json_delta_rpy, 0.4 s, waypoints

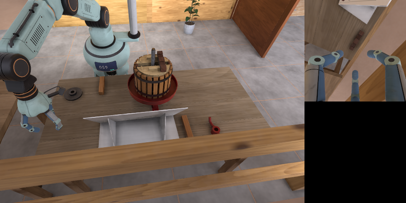R 632 -135 269, 6 -1 -100, 100 2 6, 68, tips 0 -42 147, 36 21 147, -36 21 147. Base. Camera 1015 204 809, -64 8 -76, 11 99 2

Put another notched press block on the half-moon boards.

{"arm": {"position": {"x": 32.1, "y": -3.7, "z": -162.6}, "rotation": {"roll": 0.5, "pitch": 3.7, "yaw": -0.8}, "thumb": {"thumb_x": 0.0, "thumb_y": -0.1, "thumb_z": 0.0}, "index": {"index_x": 0.1, "index_y": 0.1, "index_z": 0.0}, "middle": {"middle_x": -0.1, "middle_y": 0.0, "middle_z": -0.1}}, "base": {"forward": 0.0, "left": 0.1, "turn_left": 0.0}}
